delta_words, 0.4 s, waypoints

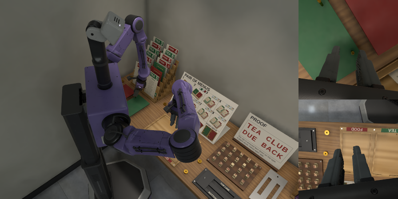R 133 870 672, -9 97 -21, -81 6 59, 20. L -100 1097 1138, -33 94 -2, 2 3 100, 31. Base. Camera 1177, 0 72 70, 100 0 0

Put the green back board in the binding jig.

R right 1 away 1 tipaway 0 L left 4 down 44 away 10 tipaway 1 tipright 1 B500500500
